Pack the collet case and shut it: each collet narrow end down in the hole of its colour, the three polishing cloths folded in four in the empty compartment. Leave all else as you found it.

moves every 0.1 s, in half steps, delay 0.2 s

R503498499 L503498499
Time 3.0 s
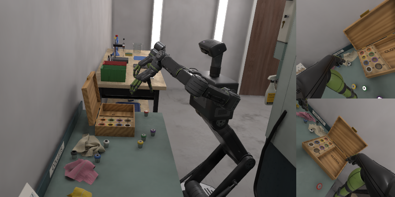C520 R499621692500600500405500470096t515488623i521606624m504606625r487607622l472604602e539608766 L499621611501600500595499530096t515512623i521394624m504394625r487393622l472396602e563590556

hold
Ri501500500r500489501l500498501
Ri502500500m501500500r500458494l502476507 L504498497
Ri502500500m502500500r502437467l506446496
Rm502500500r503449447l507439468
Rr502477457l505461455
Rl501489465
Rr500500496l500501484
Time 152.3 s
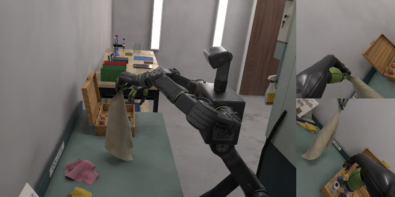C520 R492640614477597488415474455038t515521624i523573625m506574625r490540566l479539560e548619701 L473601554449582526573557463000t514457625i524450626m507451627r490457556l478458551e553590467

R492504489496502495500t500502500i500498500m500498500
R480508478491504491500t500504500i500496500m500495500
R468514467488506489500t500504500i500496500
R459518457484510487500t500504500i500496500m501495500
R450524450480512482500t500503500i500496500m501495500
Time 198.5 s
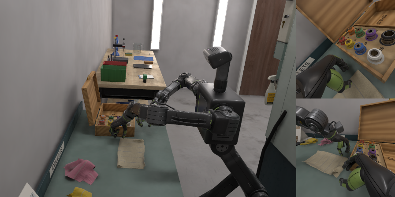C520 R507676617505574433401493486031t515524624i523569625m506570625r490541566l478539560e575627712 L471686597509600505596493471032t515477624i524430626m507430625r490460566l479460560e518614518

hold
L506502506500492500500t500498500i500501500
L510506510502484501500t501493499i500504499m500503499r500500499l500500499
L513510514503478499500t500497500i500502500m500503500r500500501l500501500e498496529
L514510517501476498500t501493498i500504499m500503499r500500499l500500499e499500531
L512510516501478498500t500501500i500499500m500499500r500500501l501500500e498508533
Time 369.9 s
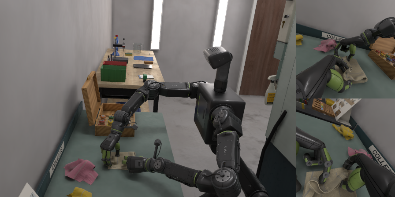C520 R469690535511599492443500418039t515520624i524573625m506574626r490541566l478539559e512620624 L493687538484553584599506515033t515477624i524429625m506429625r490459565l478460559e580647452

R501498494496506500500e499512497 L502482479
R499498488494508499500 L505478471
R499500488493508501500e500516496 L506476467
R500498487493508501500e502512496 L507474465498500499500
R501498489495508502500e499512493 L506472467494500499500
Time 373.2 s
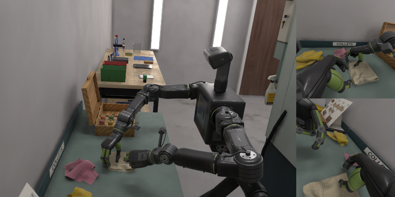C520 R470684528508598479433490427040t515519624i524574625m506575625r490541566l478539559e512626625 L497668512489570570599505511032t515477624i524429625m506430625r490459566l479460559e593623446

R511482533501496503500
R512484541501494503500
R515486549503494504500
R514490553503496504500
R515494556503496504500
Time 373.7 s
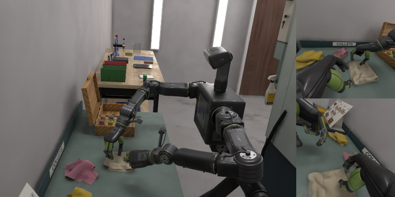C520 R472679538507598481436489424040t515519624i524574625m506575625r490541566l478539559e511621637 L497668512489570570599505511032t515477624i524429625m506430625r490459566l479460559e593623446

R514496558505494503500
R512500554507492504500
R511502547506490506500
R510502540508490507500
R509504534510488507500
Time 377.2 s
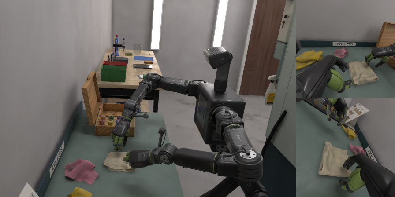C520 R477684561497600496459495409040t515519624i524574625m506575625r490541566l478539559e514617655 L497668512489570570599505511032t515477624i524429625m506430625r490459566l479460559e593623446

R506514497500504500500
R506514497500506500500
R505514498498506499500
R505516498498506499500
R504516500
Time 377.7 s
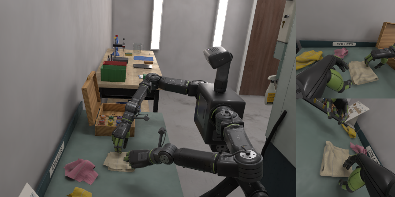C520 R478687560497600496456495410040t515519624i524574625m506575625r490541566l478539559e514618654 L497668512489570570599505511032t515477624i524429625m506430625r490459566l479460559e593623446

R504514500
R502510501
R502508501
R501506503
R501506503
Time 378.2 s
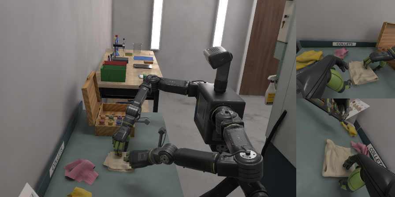C520 R478691560497600495454494411040t515519624i524574625m506575625r490541566l478539559e514620653 L497668512489570570599505511032t515477624i524429625m506430625r490459566l479460559e593623446

R501504503
R503502504
hold
hold
hold
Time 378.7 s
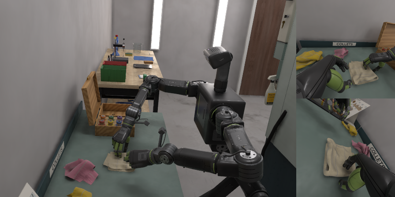C520 R478692560497600495455494411040t515520624i524574625m506575625r490541566l478539559e514621653 L497668512489570570599505511032t515477624i524429625m506430625r490459566l479460559e593623446

R500502500t500504500i500496500m500495500
hold
R499502497501500498500i500496500m500495500
R499502497t500504500i500496500m500495500
R499502497i500496500m500495500
R499502497502500501500t500503500i500497500m500495500
R501502498t500504500i500497500m500495500
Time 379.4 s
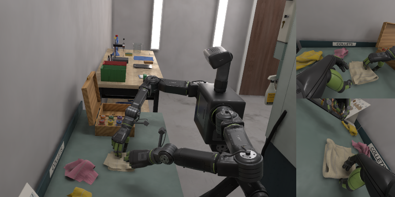C520 R478693559498600495455495411029t515524624i524568625m506567625r490541566l478539559e513621652 L497668512489570570599505511032t515477624i524429625m506430625r490459566l479460559e593623446

R501502498i500497500m500496500
R500502500t500504500m500496500
R500502500t500504500i500497500m500496500
R499502497t500504500m500496500
R499502497501500498500t500504500i500497500m500496500
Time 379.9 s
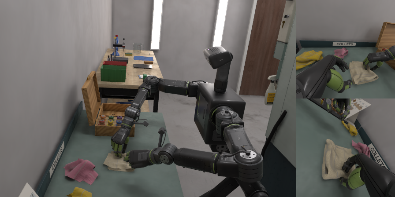C520 R477693558497600496455495411020t515528624i524564625m506561625r490541566l478539559e513621650 L497668512489570570599505511032t515477624i524429625m506430625r490459566l479460559e593623446

R501502498t500505500i500497501m500496501
R501502498t500505500m500496501
R500500500t500506500i500497501m500496501
R501500503t500506500i500495500m500495500
R503498504t500507500i500494500m500494500
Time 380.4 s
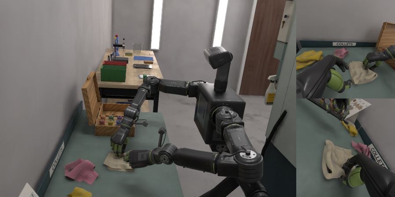C520 R476692557498600496455496411009t515533625i524559626m506555626r490541566l478539559e513621649 L497668512489570570599505511032t515477624i524429625m506430625r490459566l479460559e593623446

R503498504t500507499i500494499m500494499
Rt500508499i500494499m500494499
Rt500509499i500494499
Rt500504499i499494499m500498499
Rt500506498i499496499m499496498
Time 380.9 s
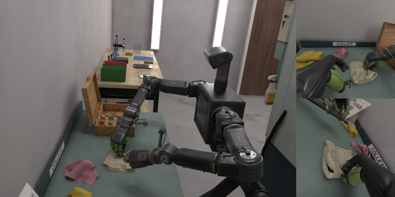C520 R477692557498600497455496411000t515537626i525553626m507551627r490541566l478539559e513621649 L497668512489570570599505511032t515477624i524429625m506430625r490459566l479460559e593623446

Rt501518494i497492497m498490495r500500499l500500499
Rt503530487i496488494m498485492r500500497l501500497
Rt505538481i495484492m498482489
R501496503500502500500r500500497
R502494501t505537482r500500497l501501498
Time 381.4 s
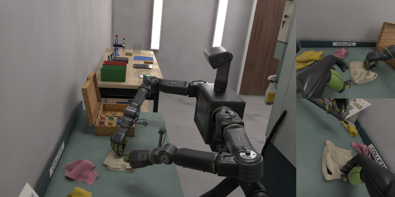C520 R477692557498600497455496411000t514538625i524550625m505549626r490541564l479539557e513621649 L497668512489570570599505511032t515477624i524429625m506430625r490459566l479460559e593623446

R504492502l501501498
R504490502499500502500r500500497l500500498
R502486501497502501500l500500498
R502482501497502501500r500501497l500500498
R503480499499502502500l500501498
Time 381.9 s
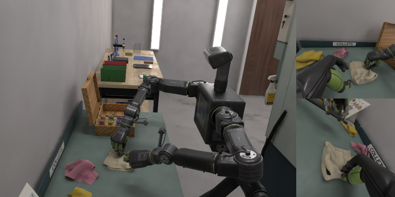C520 R477690557498600496453496412000t515539625i523550625m506549626r490540560l479540554e513620650 L497668512489570570599505511032t515477624i524429625m506430625r490459566l479460559e593623446

R502476496499504502500r500501498
R503472495496506503500r500501498l500501499
R503472495496506503500l500501499
R502472496497506501500
R502474496497506501500r499501499
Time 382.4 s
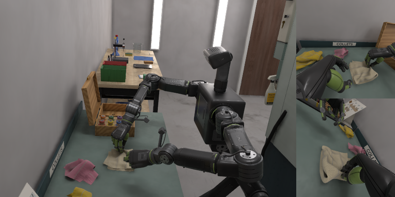C520 R477684556496600494450493414000t515539625i523550625m506549626r490542557l478541551e513616650 L497668512489570570599505511032t515477624i524429625m506430625r490459566l479460559e593623446

R504478497497504501500
R503484499497502501500
hold
hold
hold
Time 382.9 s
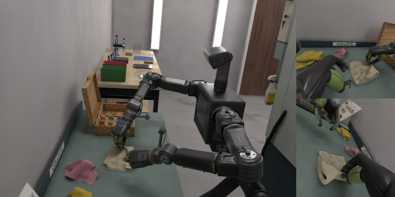C520 R477680554495600492447491416000t515539625i523550625m506549626r490543556l478542551e513614650 L497668512489570570599505511032t515477624i524429625m506430625r490459566l479460559e593623446

hold
hold
R503498504
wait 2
R503490499500502500500
R502482496500504500500
R502476492
R502474492500504500500
R502470492
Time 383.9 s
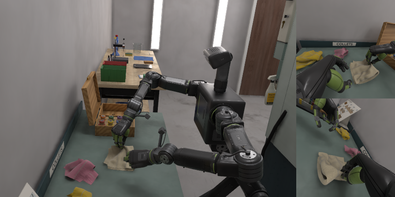C520 R477677554495600493446491416000t515539625i523550625m506549626r490543556l478542551e513613650 L497668512489570570599505511032t515477624i524429625m506430625r490459566l479460559e593623446

R502466492499504502500
R502464492500506500500
R503462495500506500500
R501458494500506500500
R502454496500508500500
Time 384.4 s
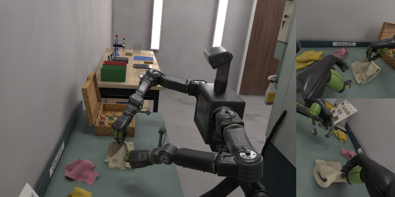C520 R477670551495600493443491419000t515539625i523550625m506549626r490543556l478542551e514609648 L497668512489570570599505511032t515477624i524429625m506430625r490459566l479460559e593623446

R500450500500510500500
R501450503500510500500
R499450506500512500500
R498452508500512500500e510466499
R496454512499512502500
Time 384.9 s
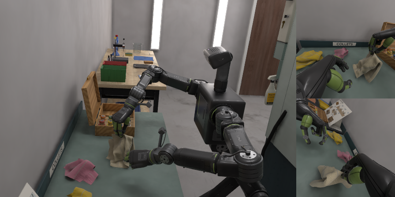C520 R476657550494600494435492424000t515539625i523550625m506549626r490543556l478542551e515600646 L497668512489570570599505511032t515477624i524429625m506430625r490459566l479460559e593623446

R497458514499512502500
R498462517500514500500
R497466519500516500500
R495470518499514502500
R497474519499512502500
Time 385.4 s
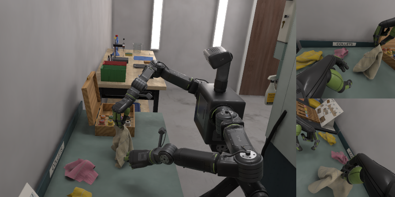C520 R475646553493600494426491433000t515539625i523551625m506548625r490543556l478542551e518593648 L497668512489570570599505511032t515477624i524429625m506430625r490459566l479460559e593623446

R497474519499512502500
R497478519500512500500
R496482516500510500500
R497484514499508502500
R500490509
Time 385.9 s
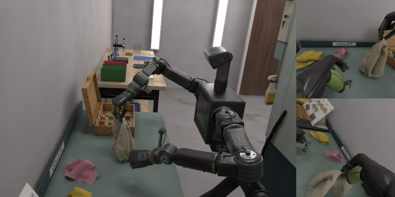C520 R473640558492600495419490442000t516539625i523551625m506548625r490543556l478542551e520589649 L497668512489570570599505511032t515477624i524429625m506430625r490459566l479460559e593623446

R502494505500502500500
hold
hold
hold
hold
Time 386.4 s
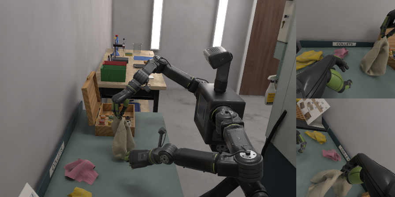C520 R472638559491599495417490445000t515540625i523551625m506548625r490543556l478542551e520589650 L497668512489570570599505511032t515477624i524429625m506430625r490459566l479460559e593623446

hold
hold
hold
hold
hold
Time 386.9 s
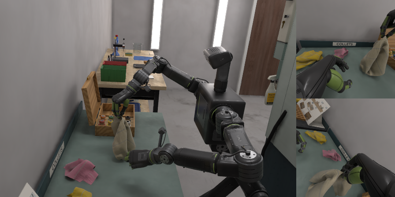C520 R472638559491599495417490445000t515540625i523551625m506548625r490543556l478542551e520589650 L497668512489570570599505511032t515477624i524429625m506430625r490459566l479460559e593623446

hold
hold
hold
hold
hold
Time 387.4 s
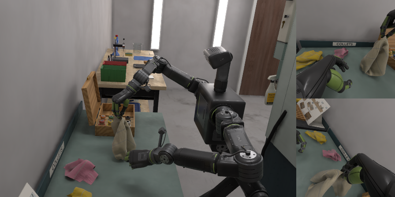C520 R472638559491599495417490445000t515540625i523551625m506548625r490543556l478542551e520589650 L497668512489570570599505511032t515477624i524429625m506430625r490459566l479460559e593623446

hold
hold
hold
hold
R504482500497502501500
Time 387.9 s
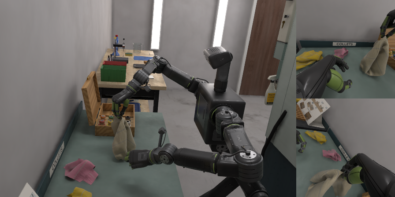C520 R472638559491599495417490445000t515540625i523551625m506548625r490543556l478542551e520589650 L497668512489570570599505511032t515477624i524429625m506430625r490459566l479460559e593623446

R505466498496504500500
R508454498495504502500
R508450498495504502500
R508448498493504501500
R509446496493504501500
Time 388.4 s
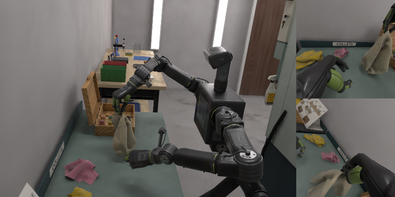C520 R473631558490599492416487447000t515540625i523551625m506548625r490543556l478542551e521587650 L497668512489570570599505511032t515477624i524429625m506430625r490459566l479460559e593623446

R506446497495506502500
R506448497495504502500
R508450498496504500500
R508454498496504500500
R505464498495502502500
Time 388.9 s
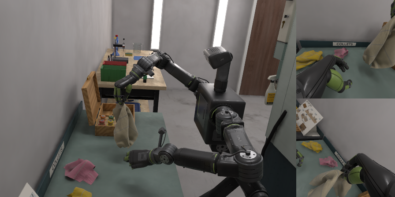C520 R474616556489599487414484452000t516540625i523551625m506547625r490543556l478542551e524581649 L497668512489570570599505511032t515477624i524429625m506430625r490459566l479460559e593623446

R504478500497502501500
hold
hold
hold
hold
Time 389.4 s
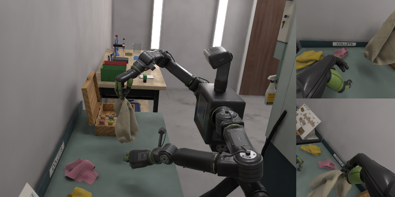C520 R475611556489598485413483454000t516540625i523551625m506547625r490543556l478542551e525579648 L497668512489570570599505511032t515477624i524429625m506430625r490459566l479460559e593623446

hold
hold
hold
hold
hold
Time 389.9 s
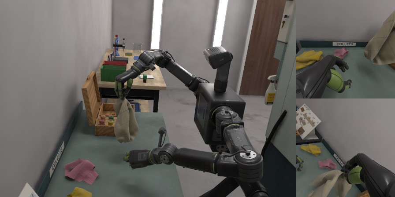C520 R475611556489598485413483454000t516540625i523551625m506547625r490543556l478542551e525579648 L497668512489570570599505511032t515477624i524429625m506430625r490459566l479460559e593623446

R503496504
hold
hold
hold
hold
hold
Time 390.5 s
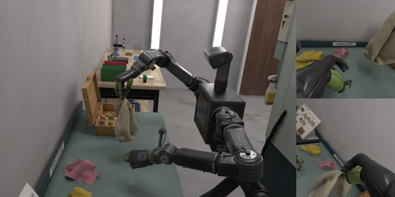C520 R475611556489598485413483454000t516540625i523551625m506547625r490543556l478542551e525579648 L497668512489570570599505511032t515477624i524429625m506430625r490459566l479460559e593623446

hold
hold
hold
R517506502503500499500
R533516502505500498500e507488499
R546522502508500498500
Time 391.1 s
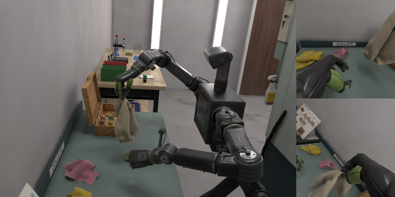C520 R475611556489598485413483454000t516540625i523551625m506547625r490543556l478542551e525579648 L497668512489570570599505511032t515477624i524429625m506430625r490459566l479460559e593623446

R553526504511500497500
R554530502511500497500
R551536503512500495500
R539544508509500496500
R524552511505500496500
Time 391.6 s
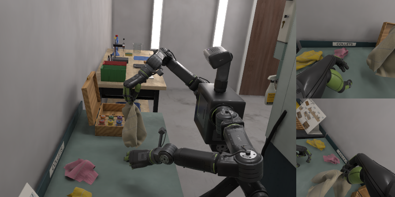C520 R488618556491599494413489452000t516540625i523551625m506547625r490543556l478542551e527576647 L497668512489570570599505511032t515477624i524429625m506430625r490459566l479460559e593623446

R504554518503500495500
R488552523
R473544529
R463536530
R460534528
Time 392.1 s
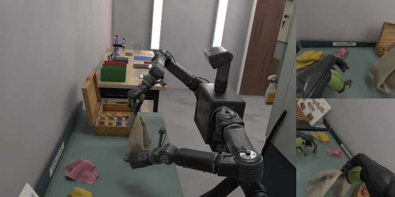C520 R490633560495600498412495452000t516540625i523551625m506547625r490543556l478542551e524581651 L497668512489570570599505511032t515477624i524429625m506430625r490459566l479460559e593623446

R459536525e492522514
R458538523500502500500
R457536520499504502500
R457538520498506504500
R457538516498506504500
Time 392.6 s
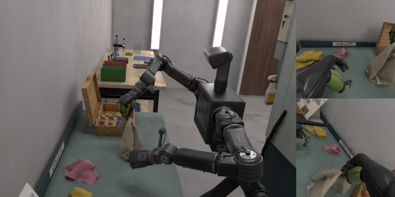C520 R480642566495600498412495452000t516540625i523551625m506547625r490543556l478542551e522586654 L497668512489570570599505511032t515477624i524429625m506430625r490459566l479460559e593623446

R458540511498504504500
R459540509498504504500
R458542507498506504500
R459542505498508504500
R459542500499508502500
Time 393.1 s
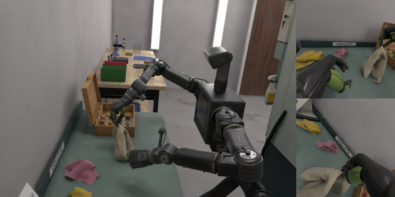C520 R466655570492600497410492457000t516540625i523551625m506547625r490543556l478542551e518596654 L497668512489570570599505511032t515477624i524429625m506430625r490459566l479460559e593623446

R460542499499508502500
R461544497499508502500
R461546497499508502500
R462546495499508502500
R463546496499506502500
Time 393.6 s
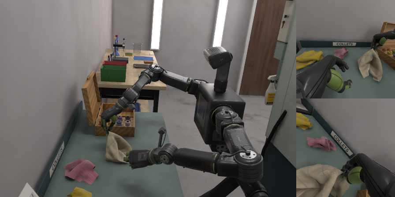C520 R455668569491600497407491464000t516540625i523551625m506547625r490543556l478542551e514605647 L497668512489570570599505511032t515477624i524429625m506430625r490459566l479460559e593623446

R466546495499504502500
R466546495499504502500
R469542495499504502500
R472538496
R483526498499502502500
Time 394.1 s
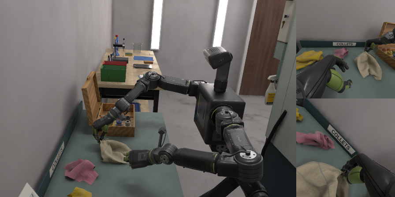C520 R444681567491600497406490468000t516540625i523551625m506547625r490543556l478542551e512615639 L497668512489570570599505511032t515477624i524429625m506430625r490459566l479460559e593623446

R491516500
R496504500
hold
hold
R503498504
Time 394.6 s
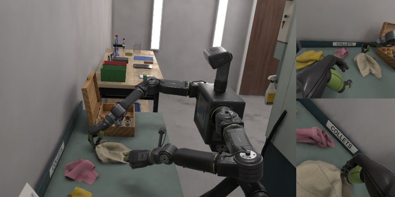C520 R441687566490599497405489470000t516540625i523551625m506546625r490543556l478542551e511618636 L497668512489570570599505511032t515477624i524429625m506430625r490459566l479460559e593623446

Rt503534483m498486491 Lt500501500m500499500
Rt502523489i498492496m500495495r500500502l500500501
R502496501t500500497i500510501m501512500r500499504l500499503
Rt498483500i501518500m500520501r500499506l501497506
Rt497479500i500517500m499518500r500499504l501498507
Ri500512499m499516500
Rt499493500m500508500r500500502l500500502
